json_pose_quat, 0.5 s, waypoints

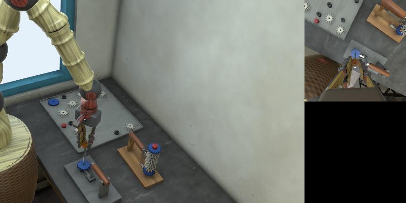R 360 -155 190, -1 0 -100, 56 -83 -1, 22. Base. Camera -174 -1085 1295, 53 58 -62, 81 -56 17
{"arm": {"position": [0.360, -0.155, 0.190], "rotation": [0.003, -0.957, -0.291, 0.004], "gripper": 0.022}, "base": [0.000, 0.000, 0.000]}

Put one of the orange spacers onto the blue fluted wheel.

{"arm": {"position": [0.361, -0.156, 0.113], "rotation": [-0.002, -0.957, -0.291, 0.005], "gripper": 0.000}, "base": [0.001, 0.000, 0.000]}
